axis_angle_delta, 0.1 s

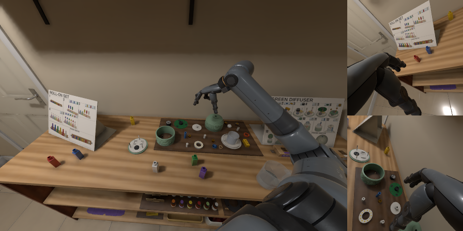R 515 -399 272, 0 0 -100, 94 34 0, 96, tips 17 -12 122, 29 105 124, 6 105 125, -13 41 67. L 427 428 291, -1 1 -100, -100 0 1, 96, tips 17 13 122, 29 -106 123, 6 -107 125, -18 -107 121. Base. Head -25 38. Camera 129 -37 611, 71 -33 -62, -43 -90 0

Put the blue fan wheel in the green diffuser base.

right position: -2.3 -1.8 0.6; rotation: 0.80 0.17 0.57 0.1; gripper: 7.8; thumb: 0.0 1.2 0.2; index: -0.1 -1.2 0.1; middle: 0.0 -1.2 0.0; ring: 0.0 0.0 0.0
left position: -0.1 0.0 0.0
base: 0.0 0.0 0.0
head: 0.1 0.0
